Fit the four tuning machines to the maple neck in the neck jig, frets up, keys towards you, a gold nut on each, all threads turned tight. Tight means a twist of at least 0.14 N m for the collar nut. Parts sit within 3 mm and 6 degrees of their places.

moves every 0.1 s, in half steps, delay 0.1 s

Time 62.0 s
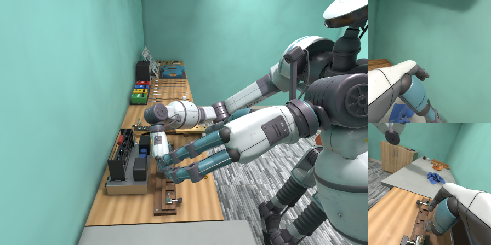C530 R486659427520598491494492401018t521531653i523585655m508554593e557640527 L506559334430556544556505583119t521514652i530370654m506370654e612627298

B496466500
B496468500
B496471500
B497475499
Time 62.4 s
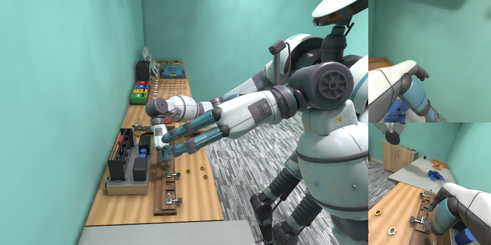C530 R485658443520598490494491401018t521531653i523585655m508554593e555640542 L506559349430556544555505583119t521514652i530370654m506370654e611627313

B497479500
B498483500
B498488500
hold
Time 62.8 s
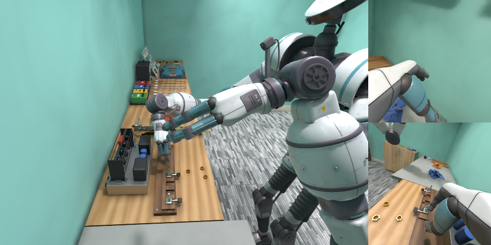C530 R485659453520597490494491401018t521531653i523585655m508554593e555640552 L505559359430556544555505583119t521514652i530370654m506370654e610627323

hold
hold
hold
hold
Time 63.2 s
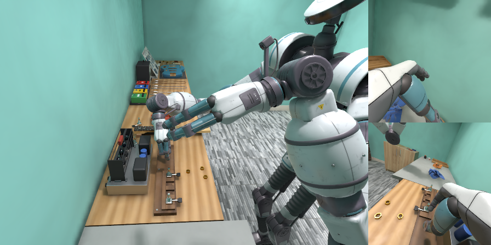C530 R485658454520598490494492401018t521531653i523585655m508554593e555640553 L505559360430556544556505583119t521514652i530370654m506370654e610627324

hold
hold
hold
hold
